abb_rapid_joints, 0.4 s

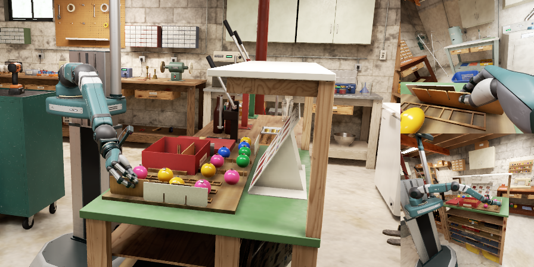R joints -55 80 47 -10 63, 526 718 902, -9 79 -60, 99 16 5, 0, tips 15 38 125, 21 53 126, 4 53 126. Torso joints 689. Base. Camera 1504 1449 1308, -87 -45 -20, -46 89 3
MoveAbsJ [-54.5,80.1,46.8,-10.2,63.1], vmax, fine, tool0;
g_MoveTo 0.4;
Set_thumb [15.0,37.9,125.1];
Set_index [21.5,53.4,126.2];
Set_middle [3.5,53.2,126.0];
Set_torso [688.6];
Set_base [0.0,0.0,0.0];

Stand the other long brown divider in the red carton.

MoveAbsJ [-55.3,71.3,56.2,-10.9,63.2], vmax, fine, tool0;
g_MoveTo 0.0;
Set_thumb [17.1,54.2,118.2];
Set_index [20.4,43.9,121.3];
Set_middle [4.7,48.3,122.9];
Set_base [0.1,0.0,0.0];
